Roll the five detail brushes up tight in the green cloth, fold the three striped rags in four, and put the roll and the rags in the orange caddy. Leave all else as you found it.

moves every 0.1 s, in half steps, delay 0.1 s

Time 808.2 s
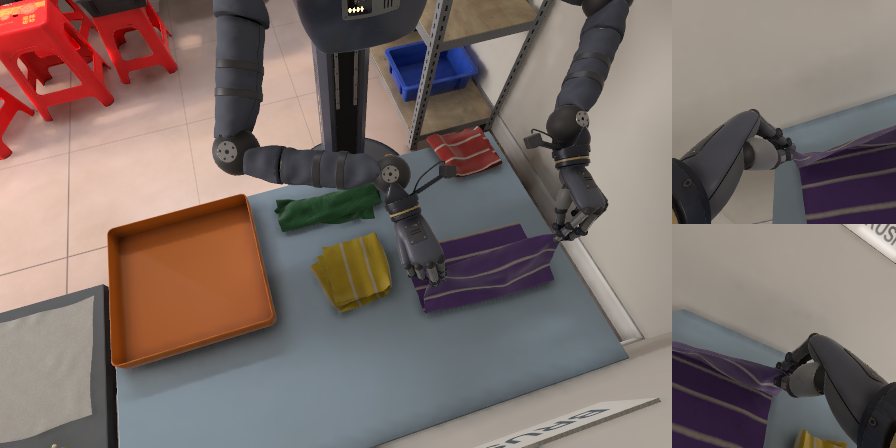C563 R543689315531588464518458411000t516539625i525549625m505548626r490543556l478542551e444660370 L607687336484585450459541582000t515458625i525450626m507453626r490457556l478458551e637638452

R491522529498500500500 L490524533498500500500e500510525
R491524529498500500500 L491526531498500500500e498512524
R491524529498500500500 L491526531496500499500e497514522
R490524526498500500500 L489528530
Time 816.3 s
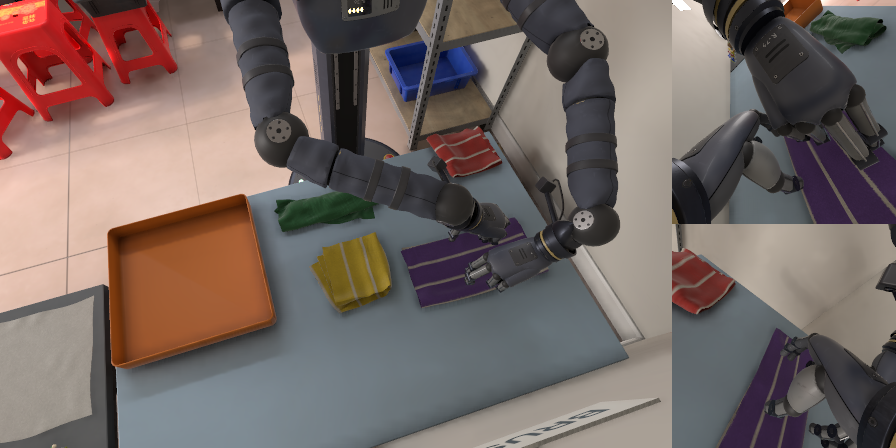C563 R567700343500600500597500526075t515501624i524592626m506592626r490540566l479540559e471638358 L573699320500600500597500526075t515498624i524409626m507408625r490460566l479461560e603630398

R500544498e500544500 L500544498e500544500
R500538500e500540500 L500538500e502540500
R500522502e498526500 L500522500e502526500
hold
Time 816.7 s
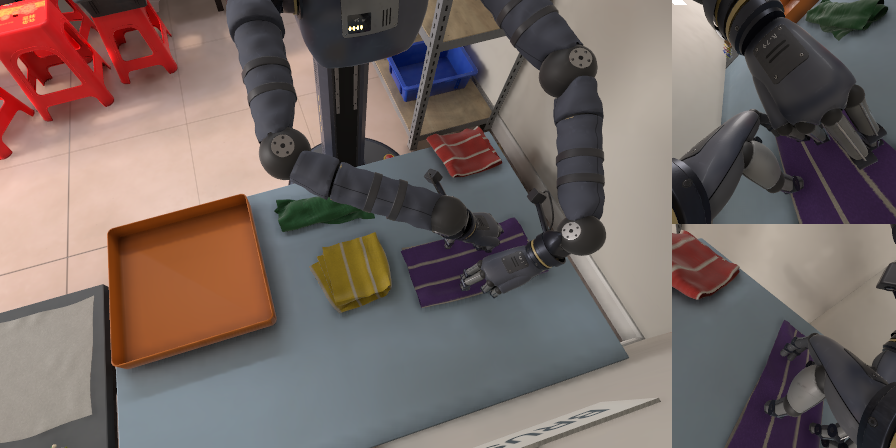C563 R567709343500600500597500526075t515501624i524592626m506592626r490540566l479540559e471647358 L574709320500600500597500526075t515498624i524409626m507408625r490460566l479461560e603640398

R500500500
hold
L498502501
hold
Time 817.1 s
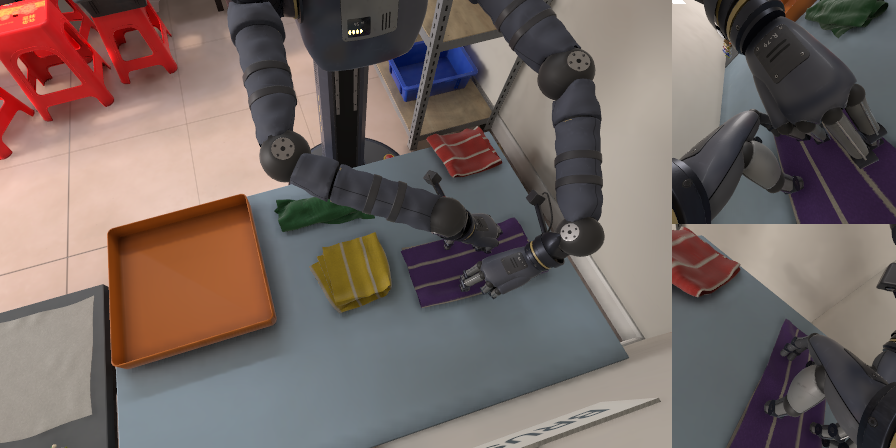C563 R567710343500600500597500526075t515501624i524592626m506592626r490540566l479540559e471649358 L574710320500600500597500526075t515498624i524409626m507408625r490460566l479461560e603641398

R500502500 L500502500
R500504502 L500504500
R500506502 L500504500
R500506500 L500506500
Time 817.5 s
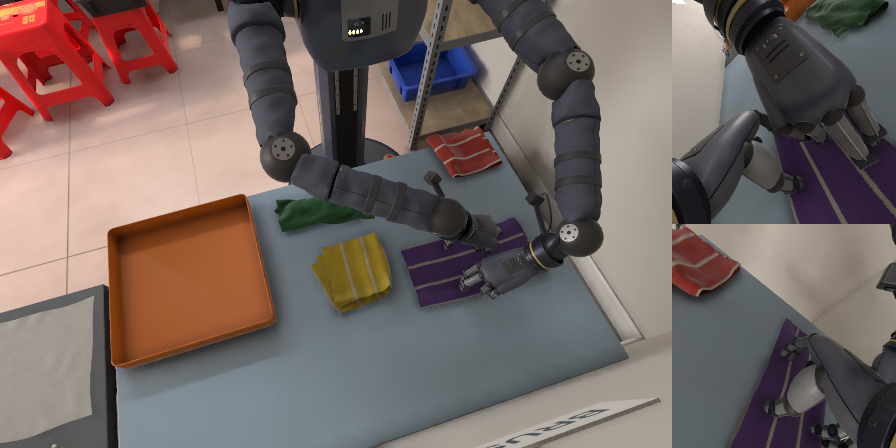C563 R567710343500600500597500526075t515501624i524592626m506592626r490540566l479540559e471649358 L574710320500600500597500526075t515498624i524409626m507408625r490460566l479461560e603641398

R500506500 L500506500
R500506500 L500506502
R500504500t500505500i500496500m500495500 Lt500495500i499503500m500505500
L500502500
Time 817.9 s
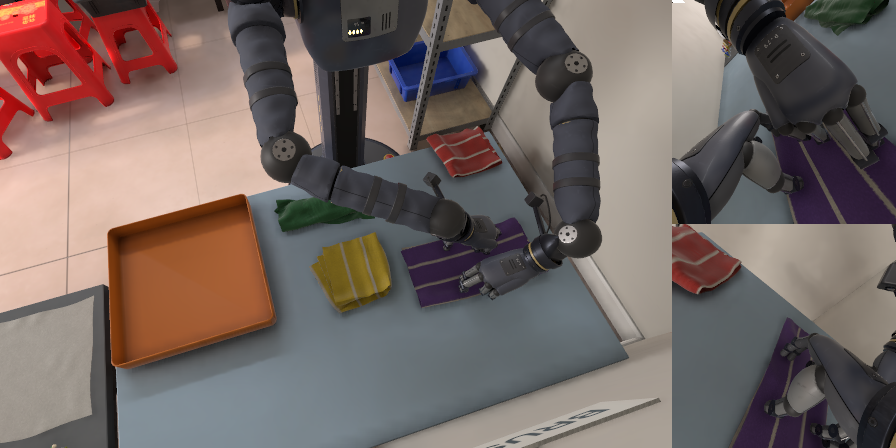C563 R567712343500600500597500526075t515501624i524592626m506592625r490540566l479540559e471650359 L574711320500600500597500526075t515498624i524409626m507408625r490460566l479461560e602642398

R500504500t500505500i500496500m500495500 L500504498t500495500i500503500m500505500
Rt500504500i500496500m500495500 L500506500t500495500i500503500m500505500
R498506500t500504500i500496500m500495500 L500506500i500504500m500505500
R498508500t500504500i500496500m500495500 Lt500495500m499505500
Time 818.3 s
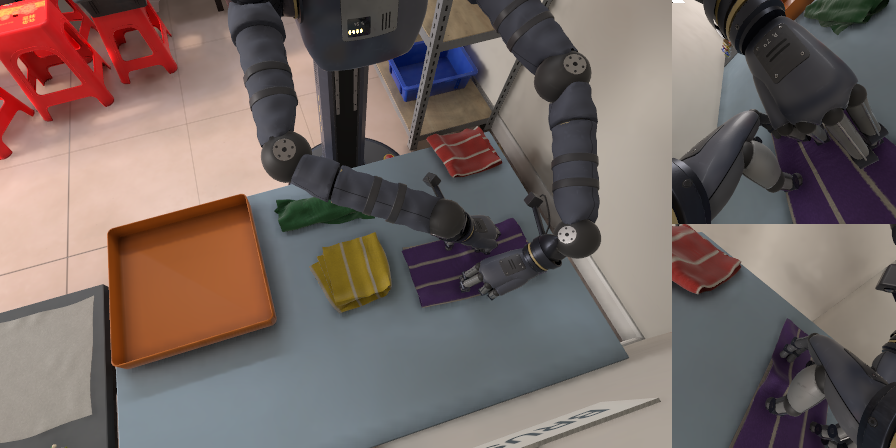C563 R568712343500600500597500526066t515506624i524587626m506587625r490540566l479540559e471650359 L574712320499600500597501526066t515494624i524412626m507413625r490460566l479461560e602642398

Rt500504500i500496500m500495500 L500508500t500495500i500504500m499505500
Rt500505500i500495500m500495500 Lt500495500i500504500m500505500
Rm500495500 Lt500495500i500504500m500505500
Rt500505500i500495500m500495500 Lt500495500i500504500m500505500
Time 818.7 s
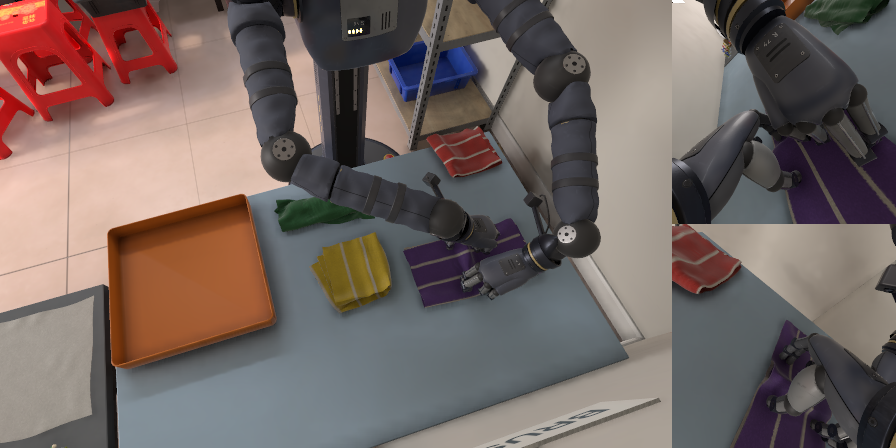C563 R568712343500600500597500526058t515509624i524583625m506582625r490540566l479540559e471650359 L573712320499600500597501526058t515490624i523416626m506419625r490460566l479461560e602642398

Ri500495500m500495500 Lt500495500i500505500m500505500
Rt501505500i500495500m500495500 L502506500m500505500
Ri500495500m500495500 Lt500496500i500505500m500505500
Rt501505500i500495500m500495500 Lt500496500i500505500m500505500
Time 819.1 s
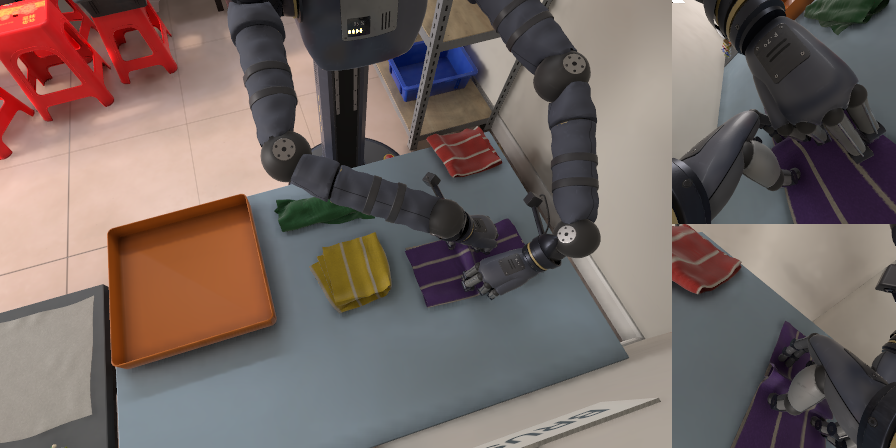C563 R567712343500600500597500526050t514513624i524579625m506577625r490540566l479540559e471650359 L573712320499600500597501526049t515486624i523421626m506424625r490460566l479461560e602642398

Ri500495500m500495500 Lt500496500i500505500m500505500
Rt500505500i500495500m500495500 L500508500t500496500i500505500m500505500
Rt500505500i500495500m500495500 Lt500495500i500506500m500505500
Ri500495500m500495500 Li500506500m500505500
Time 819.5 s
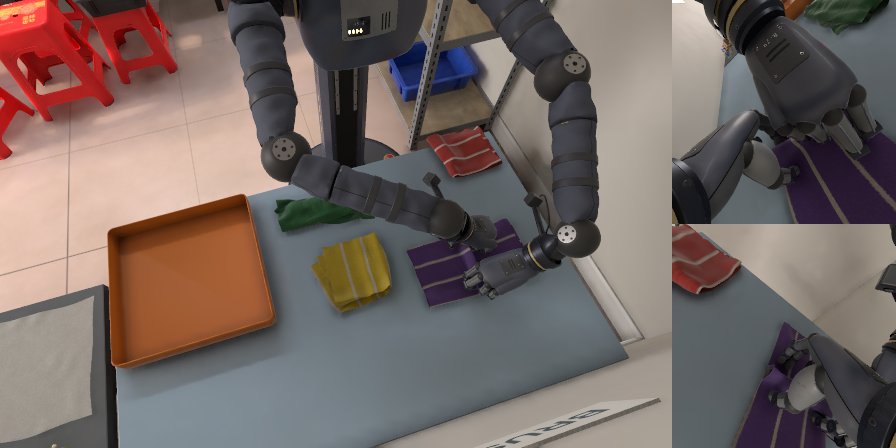C563 R567712343500600500597500526041t515516624i524574625m506571625r490540566l479540559e471650359 L573712320499600500597501526040t515483624i523425626m506430625r490460566l479461560e602642398

Rt500505500i500495500m500495500 Lt500495500i500506500m500505500
Rt500505500i500495500m500495500 Lt500495500i500506500m500505500
Rt500505500i500495500m500495500 Lt500495500i500506500m500505500
R500506498t500505500i500495500m500495500 Lt500495500i500506500m500505500
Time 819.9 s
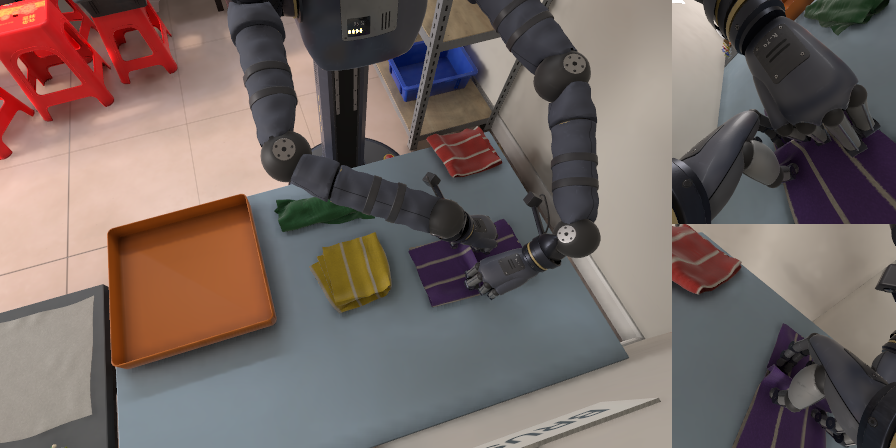C563 R567712343500600500597500526031t515521624i524569625m506566625r490540566l479540559e471650359 L573712320499600500597501526030t515479624i524432626m506436625r490460566l479461560e602642398

Rt500506500i500494500m500495500 Lt500495500i500506500m500505500
Rt500506500i500494500m500495500 Lt500495500i500506500m500505500
R498508500t500506500i500494500m500495500 Lt500494500i500506500m500505500
Rt501506500i500494500m500494500 Lt500494500i500506500m500505500
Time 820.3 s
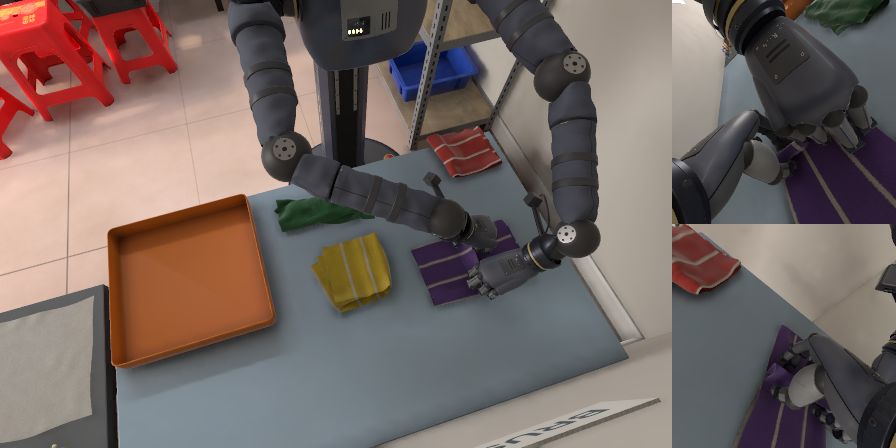C563 R568712343500600500597500526021t514526625i524563626m506560626r490540566l479540559e471650359 L573712320499600500597501526019t515474625i524439626m506442625r490460566l479461560e602642398

Rt501506500i500493500m500494500 Lt500494500i500506500m500505500
Rt501507499i500493499m500494499 Lt500494500i500507500m500505500
Rt500507499i500492499m500494499 Lt500493500i500507500m500506500
Rt500507499i500493499m500494499 Lt499492499i500508498m500506499
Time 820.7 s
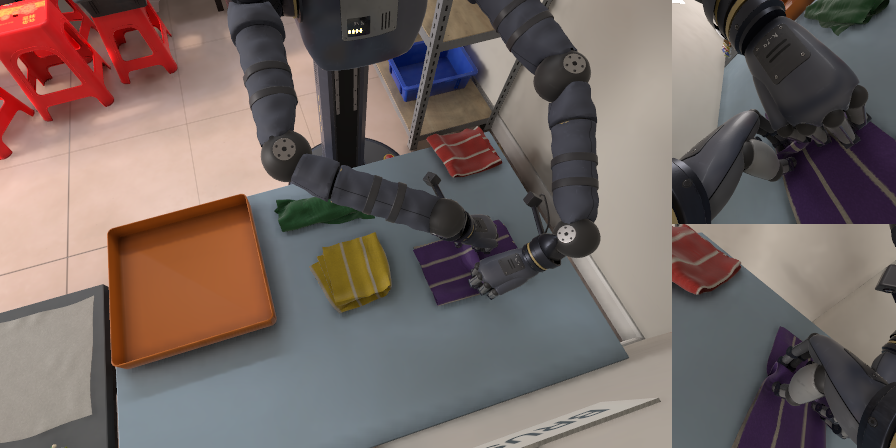C563 R568712343500600500597500526009t515530625i524557626m506553626r490540566l479540559e471650359 L573712320499600500597501526008t516469625i524445626m507447626r490460566l479461560e602642398

Ri500494500m500495500 Lm500505499
Rt501506500i499494499 L504508501t500490497i499505498m499505498
R498508500t501504499i499498499m500498499 L504508499t501483495i498506498m499507497r500500497l500500498
Rt501511497i498495498m499495497r500500499l500500499 Lt501479494i497508497m498509496
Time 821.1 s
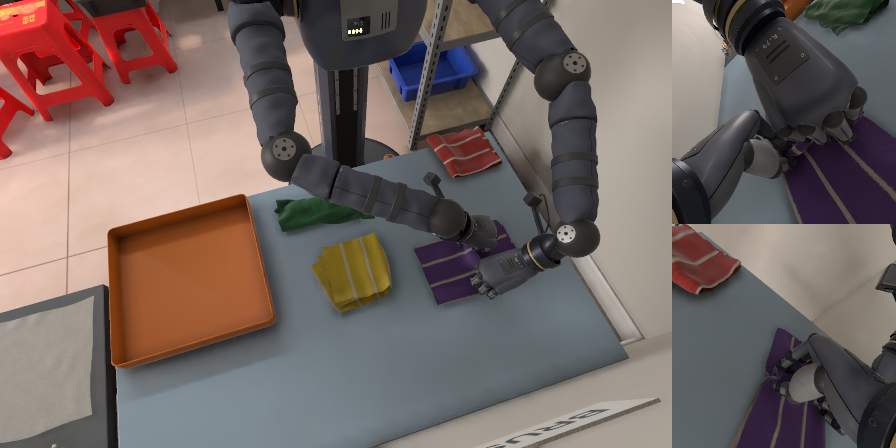C563 R568712343500600500597500526002t515533625i524551626m506549626r490540566l479540559e471650359 L573711320499600500597501526002t515468626i524451625m507451626r490460566l479461560e602642398

Rt502517495i498492497m499492496r500500497l500500497 Lt501479494r500500497l501500497
Rt502519494i498493497m499490495 Lr500500497l501499497
Rr500500497 Lr500500497
R498510500t502519494r500500497l501501498 L502506499r500500497l500500498
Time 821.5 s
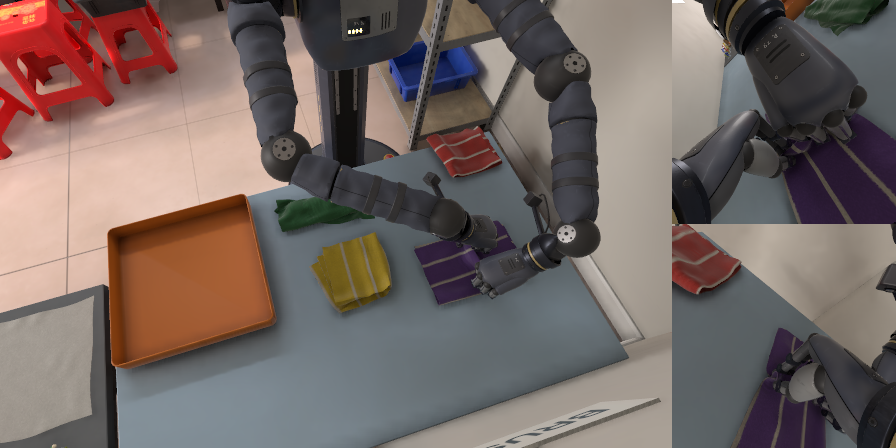C563 R568712343500600500597500526000t514533625i524548625m507549626r490540563l479540557e471650359 L573711320499600500597501526000t515467626i524451625m505452626r490460563l479461556e602642398

Rl501501498 Lr500500497l500500498
Rm497491496r500500497l501501498 Ll500500498
Rr500500497l500500498 Lr500499497l500499498
R498508500l500500498 Ll500499498
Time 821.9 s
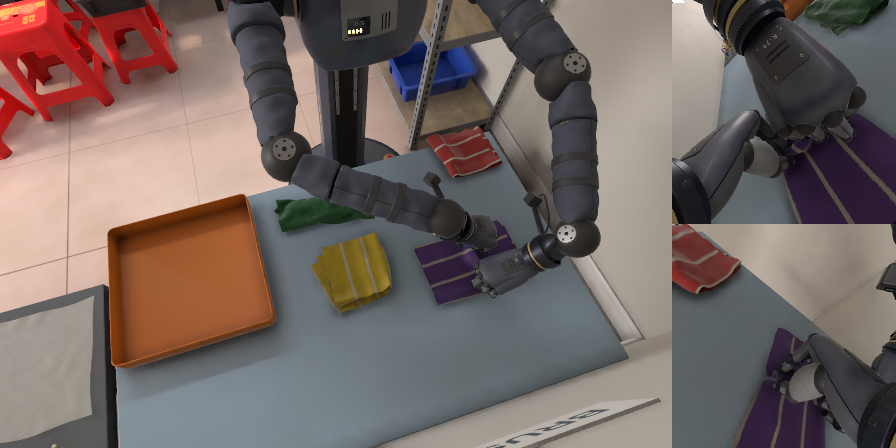C563 R568712343500600500597500526000t514533625i523547625m507548626r490540561l479541554e471650359 L573711320500600500597500526000t515467626i524451625m505452626r490460559l479460554e602642398

Rr500501497l500500498
Rl500501498 Lr500499499l500499499
Ll500499499
Rr500501499 L502508499r499499499
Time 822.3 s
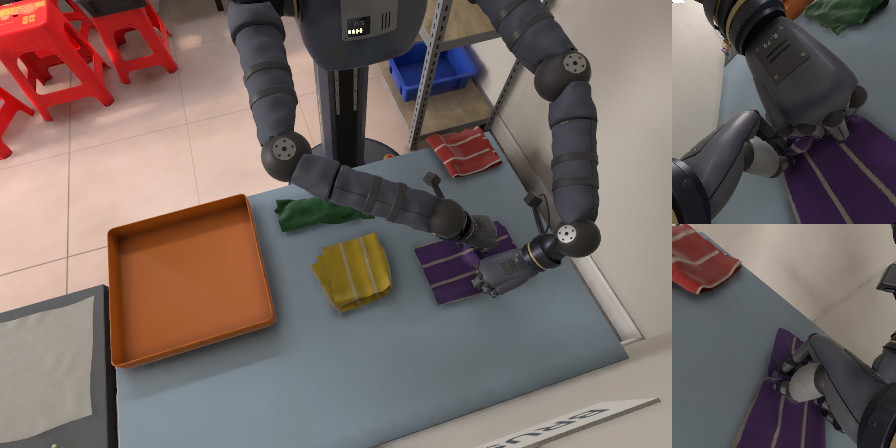C563 R568712343500600500597500526000t514533625i523547624m504548626r490541557l479541552e471650359 L573711320500600500597501526000t515467626i524451625m505452626r490458557l478459552e602642398

Lr499499499
R498510500r499502499
L502506500r500499499
hold
L502508499
R499508498
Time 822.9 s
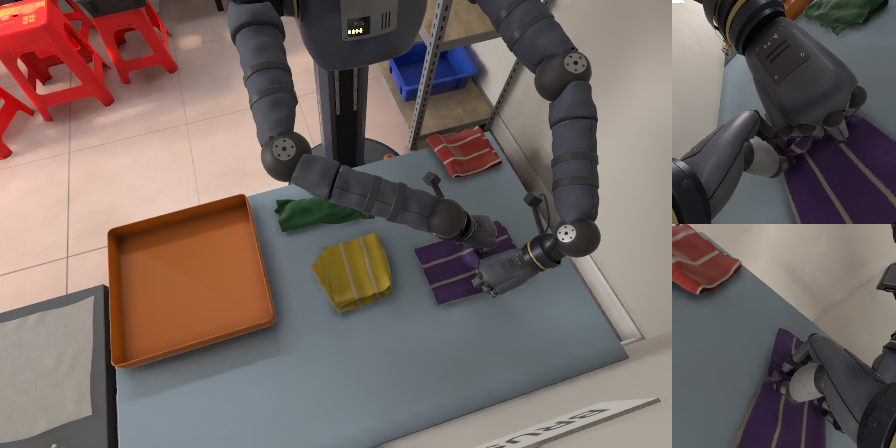C563 R568712343500600500597500526000t514533625i523547624m504548626r490543556l478542551e471650359 L573711320500600500597500526000t515467626i524451625m505452626r490457556l478458551e602642398

hold
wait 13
R498504500 L502502499
R498496500 L502494499
R499486498 L502484500
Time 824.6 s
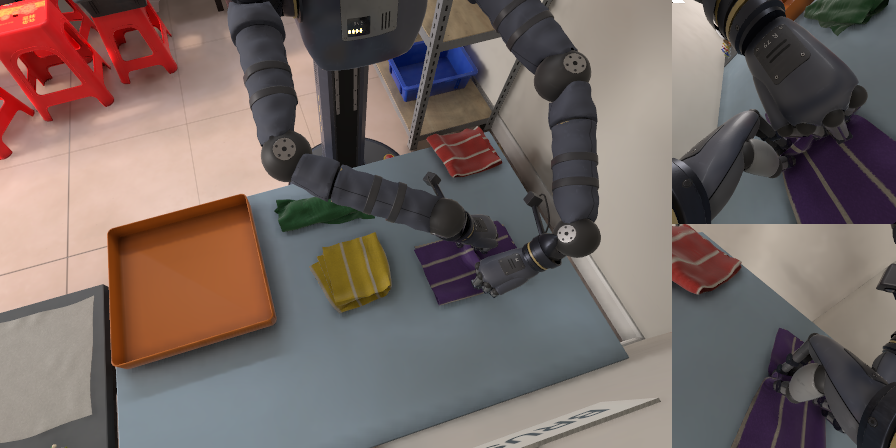C563 R567711343500600500597500526000t514533625i523547624m504548626r490543556l478542551e471650359 L573711320500600500597500526000t515467626i524451625m505452626r490457556l478458551e602642398

R500474500 L502474500
R500462502 L500462500m501508495
R498454500 L498454500
R498450500 L500452502i497509496
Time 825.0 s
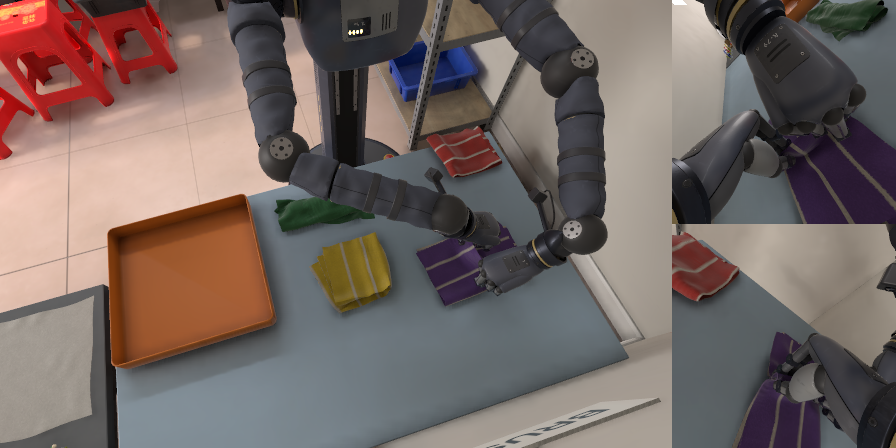C563 R567706343500600500597500526000t514533625i523547624m504547626r490543556l478542551e470647358 L574706320500600500597500526000t515466626i524451625m506452626r490457556l478458551e605639399

R500450500 L501452502t501480493
R502450500 L500448500e511466498
R500450500 L500448500
R498450500e494468492 L500450500
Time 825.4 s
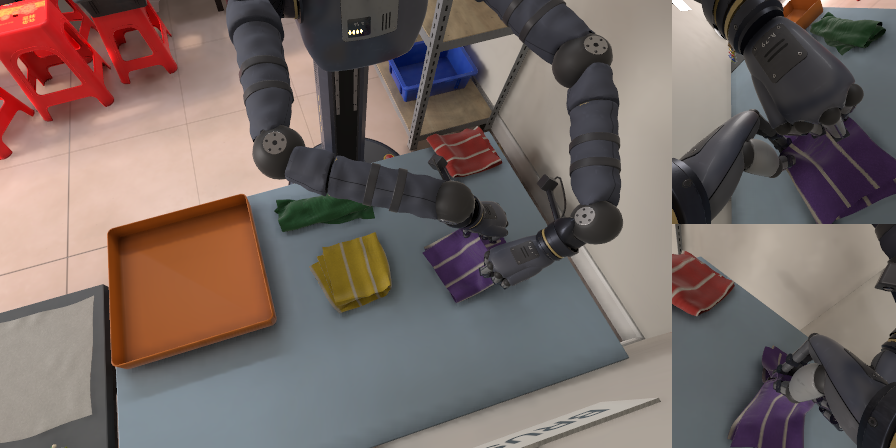C563 R567696343500600500597500526000t514533625i523547624m504547626r490543556l478542551e469642356 L574695320500600500597500526000t515466625i525452625m508451626r490457556l478458551e608633400

R498450501 L498450500
R498452501 L496450501
R495454505 L495454505
R490456508 L490458508
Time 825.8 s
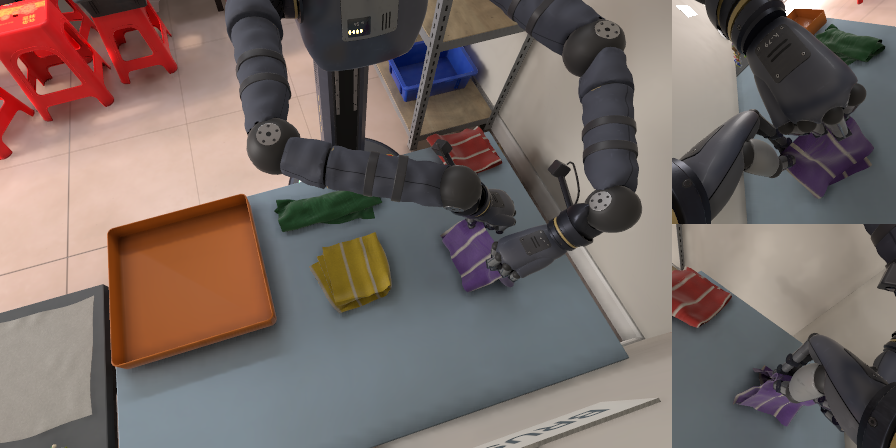C563 R567685343500600500597500526000t514533625i523547624m504547626r490543556l478542551e468636354 L573684320500600500597500526000t515466625i525452625m508451626r490457556l478458551e610627400

R483460512 L483460512
R476466517500498500500 L476464517
R469470519 L472468522
R466472523 L470472524502498500500
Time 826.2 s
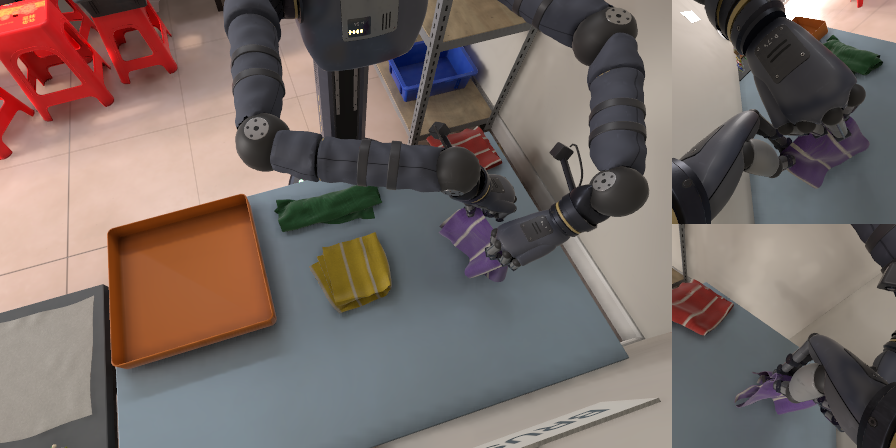C563 R564676346500600500597500526000t514533625i523547624m504547626r490543556l478542551e464632353 L570676323500600500597500526000t515466625i525452625m508451626r490457556l478458551e612623402

R466472525500498500500e462480495 L466472523e511474513
R466472525 L466474525500498500500
R466474525502498500500 L466474525
R466476525 L465476527
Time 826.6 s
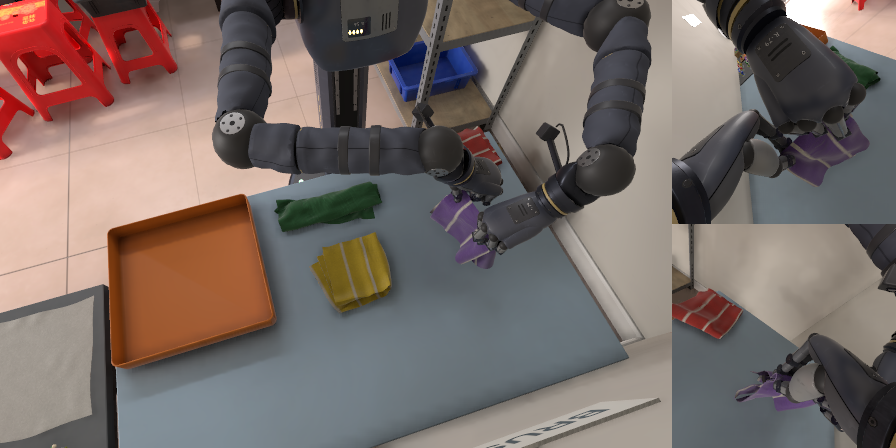C563 R556670351500600499596500527000t514533625i523547624m504547626r490543556l478542551e455628352 L563670328500600500596500527000t515466625i525452625m508451626r490457556l478458551e615618405

R466480525 L465478527500498500500
R463484526500498500500 L465484527
R461488528 L463488528
R460492530 L462492530
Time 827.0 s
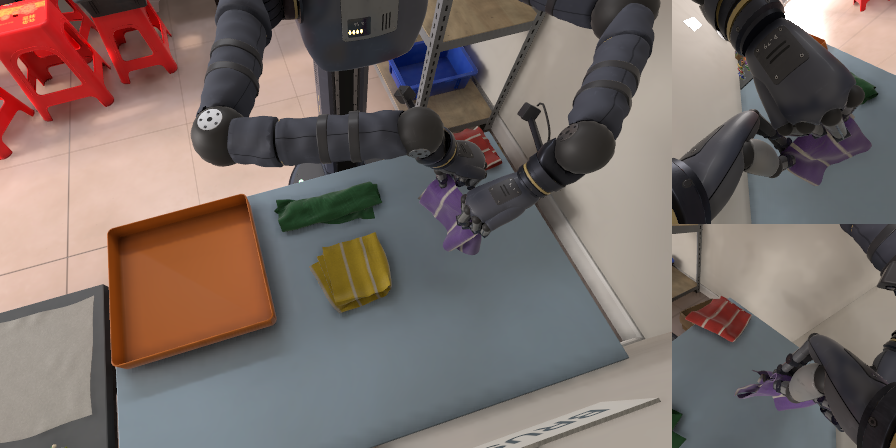C563 R548665357500600500596500528000t514533625i523547624m504547626r490543556l478542551e448627352 L555665334500600500596500528000t515466625i525452625m508451626r490457556l478458551e617615407

R460496532 L462496530502498500500e503486505
R462498530500498500500 L462498530e501480504
R463498528 L462496530e500486502
R467496525 L467498525
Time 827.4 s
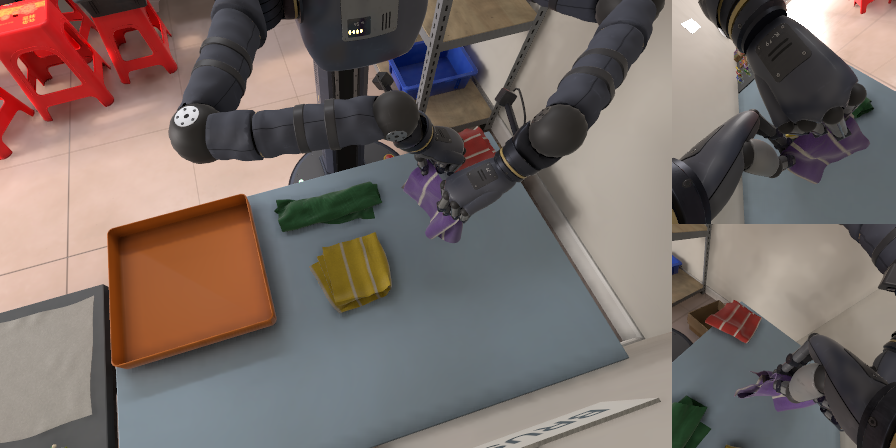C563 R540664363500600500596500529000t514533625i523547624m504547626r490543556l478542551e439626353 L547664340500600501596500529000t515466625i525452625m508451626r490457556l478458551e618612408

R473496520e472490506 L475496521
R482498514501498502500 L482498514
R488500509 L490500510500498500500
R495502505 L495500505
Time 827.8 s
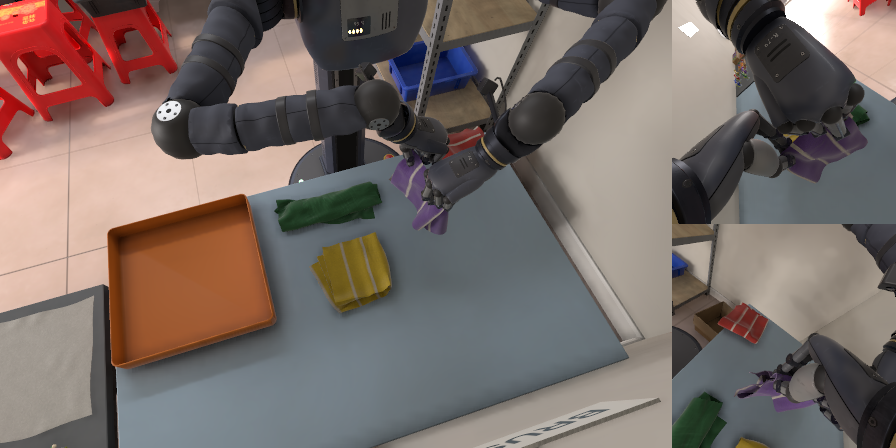C563 R534663368500600500595500530000t514533625i523547624m504547626r490543556l478542551e433625354 L541663345500600501596500529000t515466625i525452625m508451626r490457556l478458551e618610408

R498500501
hold
hold
hold
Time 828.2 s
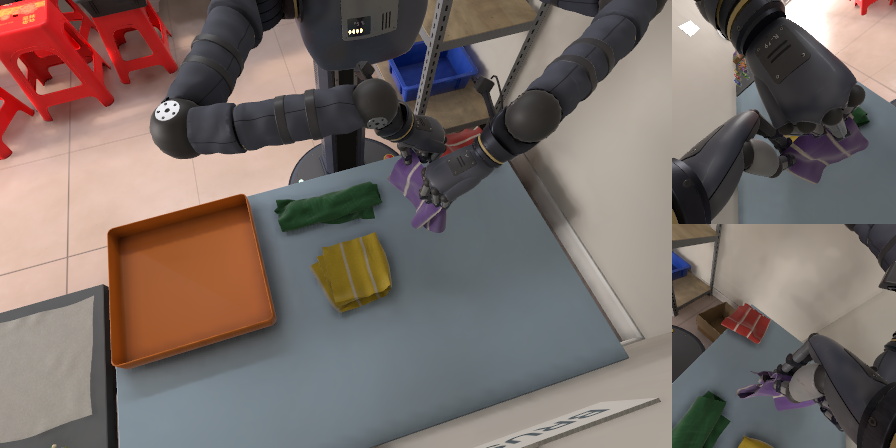C563 R533664368500600500595500530000t514533625i523547624m504547626r490543556l478542551e432625355 L541663346500600501595500530000t515466625i525452625m508451626r490457556l478458551e618610408

hold
hold
hold
hold
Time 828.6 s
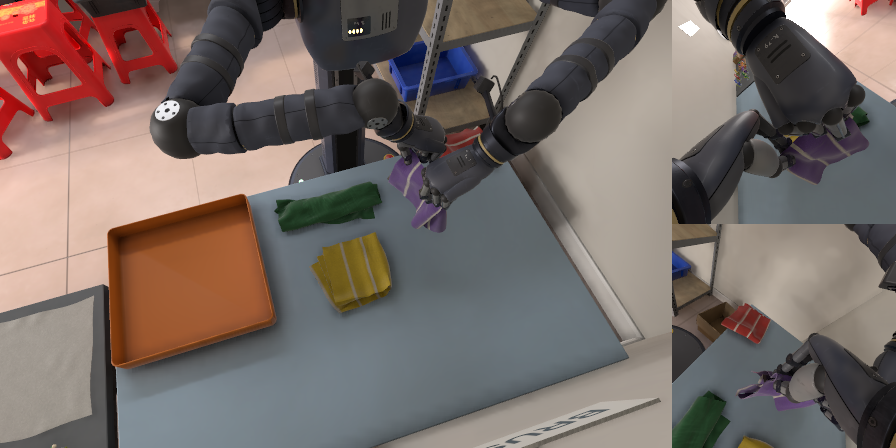C563 R533664368499600500595500530000t514533625i523547624m504547626r490543556l478542551e432625355 L541663346500600501595500530000t515466625i525452625m508451626r490457556l478458551e618610408

hold
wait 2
B500500496
B500500490
B500500483
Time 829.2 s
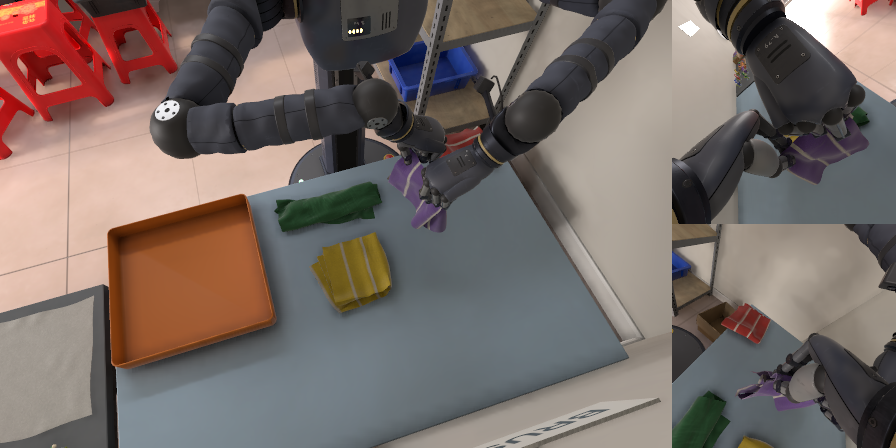C563 R533664368499600500595500530000t514533625i523547624m504547626r490543556l478542551e432625355 L540663346500600501595500530000t515466625i525452625m508451626r490457556l478458551e618610407

L498500501 B500500477
L496500501 B500500471
B500500466
B500500460
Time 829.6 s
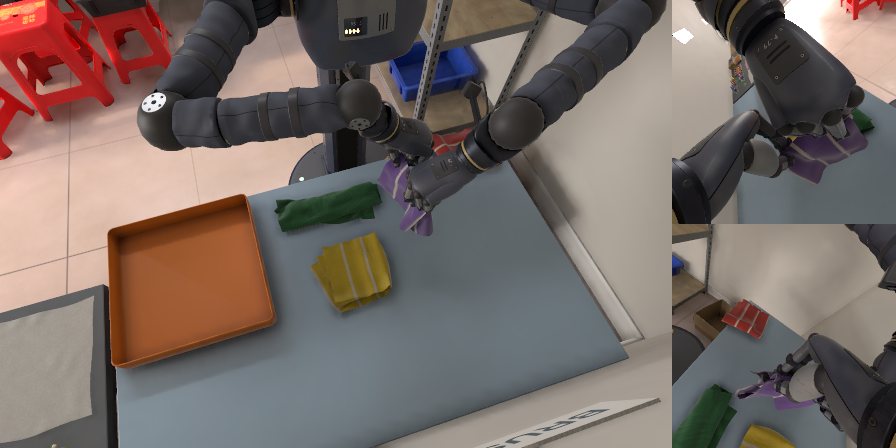C563 R526664366499600500597500523000t514533625i523547624m504547626r490543556l478542551e425625360 L532663343500600501597500524000t515466625i525452625m508451626r490457556l478458551e614610400

B500500455
R498500501 B500500450
L498500500 B500500445
L498500500498502500500 B500500440
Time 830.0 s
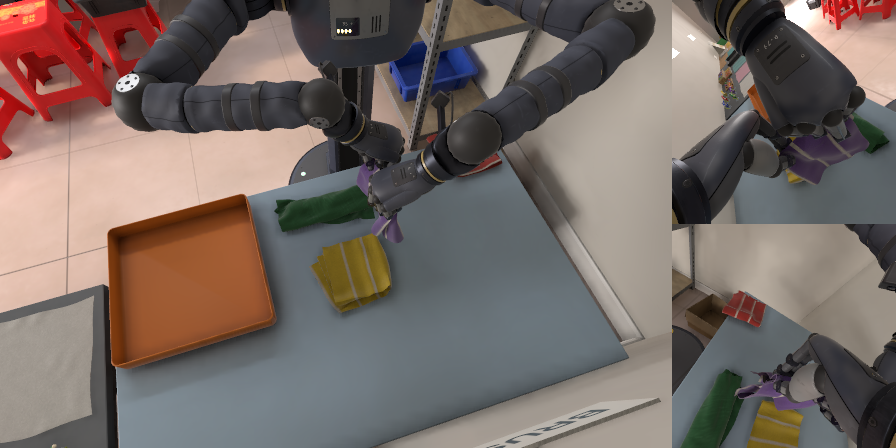C563 R512664364499600500599500510000t514533625i523547624m504547626r490543556l478542551e411625371 L515663341500600501599500510000t515466625i525452625m508451626r490457556l478458551e603610386

R498500500 B500500436
L500498502500500500500 B501500432
B501500428
R500500500498502500500 L498500500 B500500425
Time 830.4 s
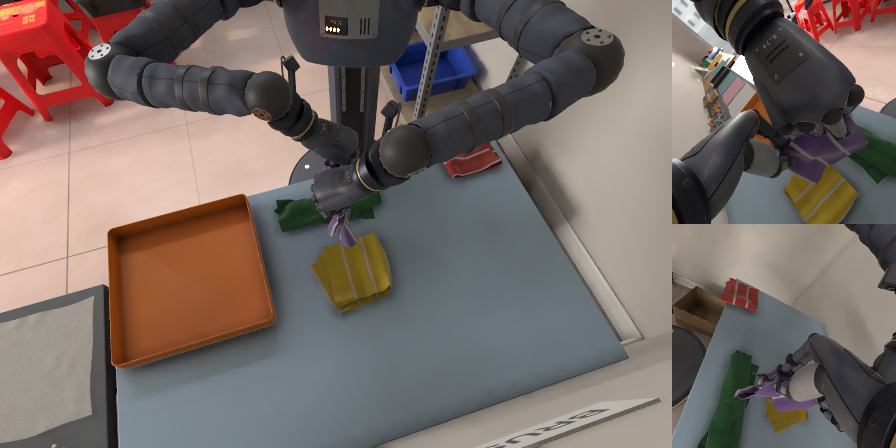C563 R492664364500600501600500491000t513533625i523547624m504547626r490543556l478542551e394625390 L490663341500600500600500491000t515466625i525452625m508451626r490457556l478458551e586610368

B500500423
R500498502500500500500 B500500420
R500498502 B500500418
B500500416
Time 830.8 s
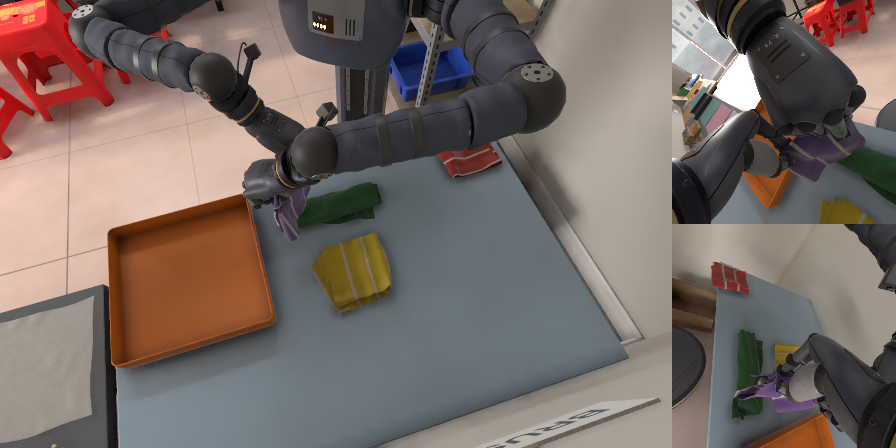C563 R468664369500600500595500468000t513533625i523547624m504547626r490543556l478542551e379625418 L461664347500600500595500468000t515466625i525452625m508451626r490457556l478458551e560610351

B500500415
B500500414
B501500415
B501500415
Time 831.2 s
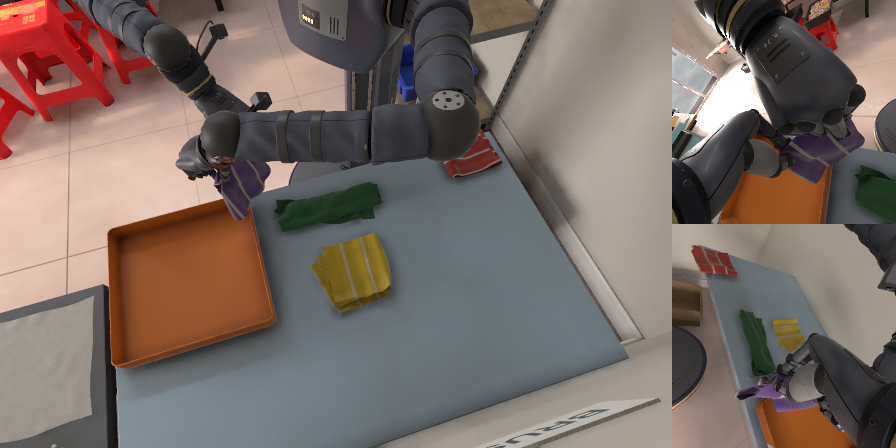C563 R445664381500600500583500445000t513534625i523547624m504547626r490543556l478542551e371625451 L432664361500600500583500445000t516466625i525452625m508451626r490457556l478458551e529610341

B500500415
B500500416
B500500418
B500500420
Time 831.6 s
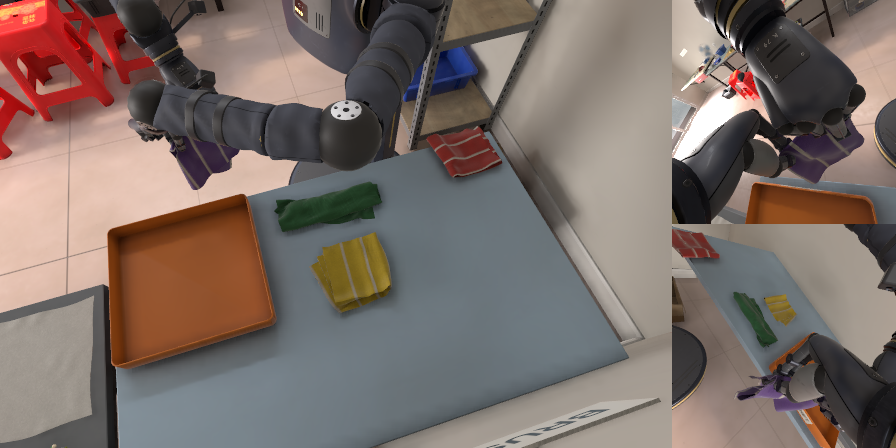C563 R425664399500600500566500425000t513534625i523547624m504547626r490543556l478542551e371625485 L407664383500600500567500425000t516466625i525452625m508451626r490457556l478458551e495610338

B500500423
B501500426
B500500429
B500500433
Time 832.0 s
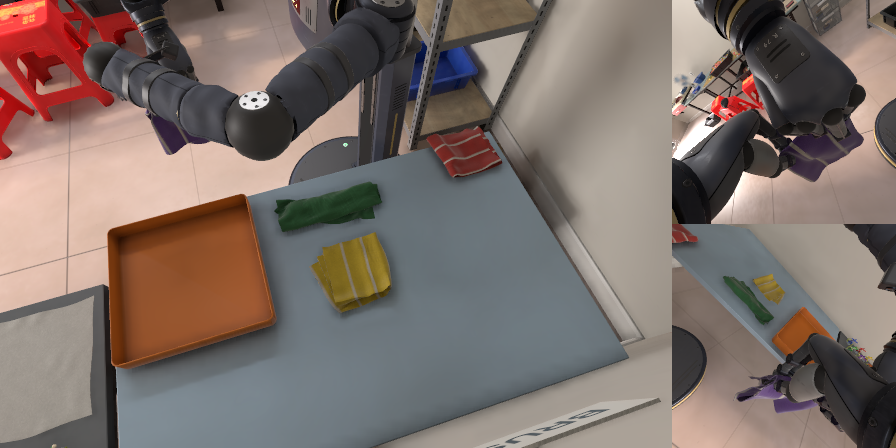C563 R411664419500600500547500412000t513534625i523547624m504547626r490543556l478542551e378625515 L390664407500600500547500412000t516466625i525452625m508451626r490457556l478458551e465610343

B500500437
L502498499 B500500441
R500500498 B500500446
B500500451
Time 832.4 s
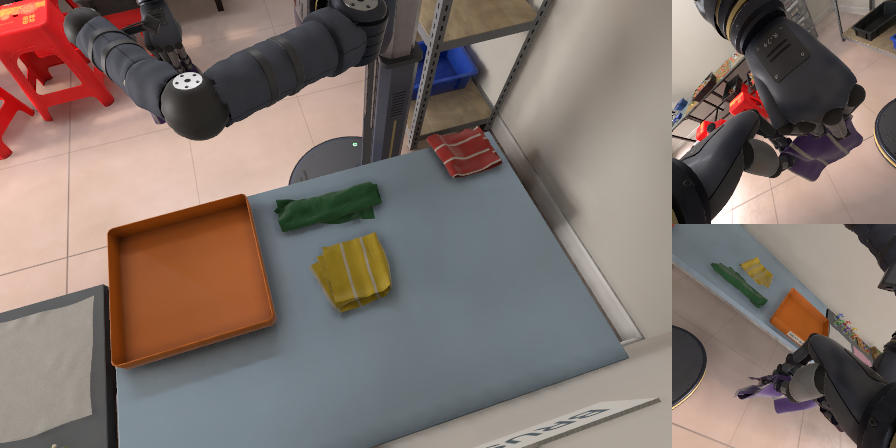C563 R403664438500600500529500404000t513534625i523547624m504547626r490543556l478542551e390625539 L380664431500600500529500404000t516466625i525452625m508451626r490457556l478458551e442610353

B500500456
B500500462
R502500499 B501500468
L500500498 B501501473
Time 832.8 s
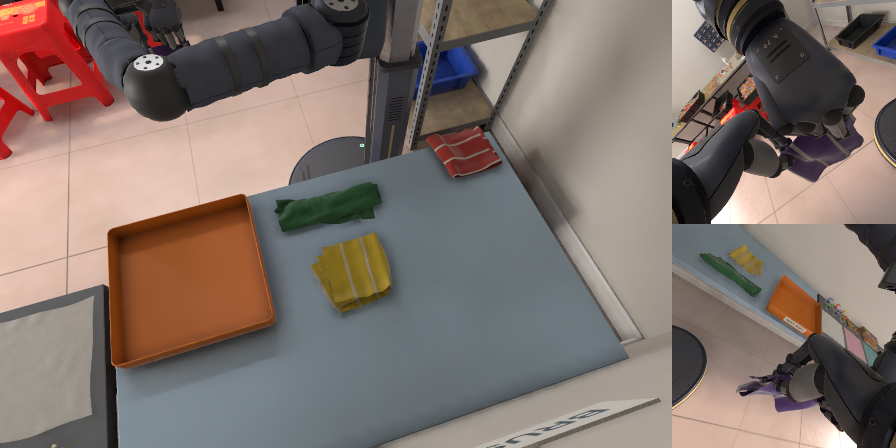C563 R400664452500600500516500401000t513534625i523547624m504547626r490543556l478542551e401625553 L377663447500600500516500401000t516466625i525452625m508451626r490457556l478458551e427610362

R500500498 B500501479
L500500498 B500501485
R500498498 B500500491
B501500497
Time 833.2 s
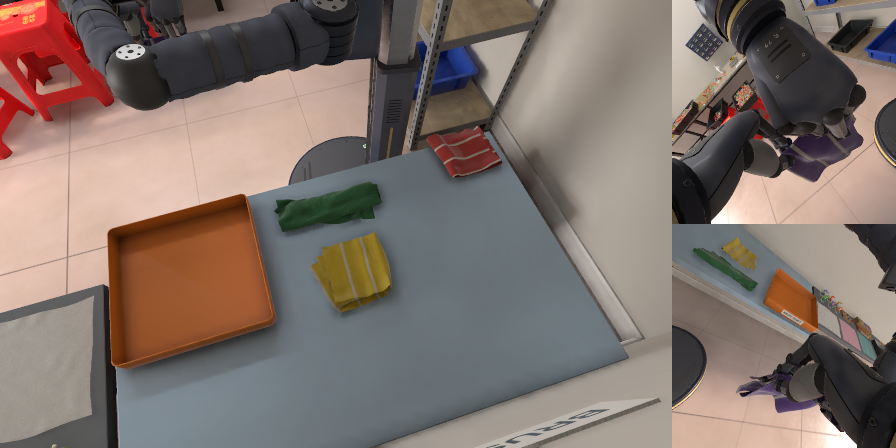C563 R399664458500600500509500400000t513534625i523547624m504547626r490543556l478542551e407625560 L375664456500600500509500400000t516466625i525452625m508451626r490457556l478458551e420610367

L500500498 B507500500
B518501501
B529500499
B539500496
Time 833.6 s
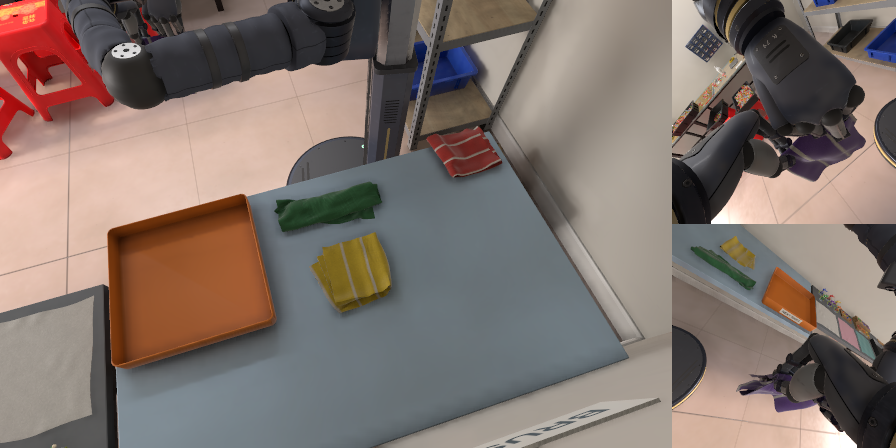C563 R397663458500600500509500400000t513534625i523547624m504547626r490543556l478542551e403625559 L373663455500600500509500400000t516466625i525452625m508451626r490457556l478458551e417610367

B548500496
R498502501 B556500498
B561500498
B564500499
